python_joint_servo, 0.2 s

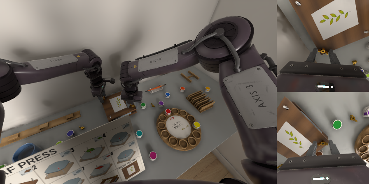R joints 113 -2 -131 83 -51 28 9, 508 9 71, 0 -1 -100, -24 -97 1, 42. L joints 100 27 -116 72 -73 14 39, 582 200 72, 0 2 -100, -99 11 0, 42. Torso joints 691. Base. Camera 137 -3 601, 67 -4 -74, -6 -100 0
right.servo_j([1.977, -0.030, -2.285, 1.443, -0.896, 0.488, 0.161])
right.gripper.move(0.042)
left.servo_j([1.752, 0.476, -2.016, 1.263, -1.281, 0.244, 0.678])
left.gripper.move(0.042)
torso.move(0.691)
base.move(0.000, 0.000, 0.000)

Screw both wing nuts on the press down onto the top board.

right.servo_j([1.997, -0.036, -2.312, 1.455, -0.854, 0.502, -0.322])
right.gripper.move(0.002)
left.servo_j([1.753, 0.481, -2.014, 1.255, -1.276, 0.263, 1.182])
left.gripper.move(0.002)
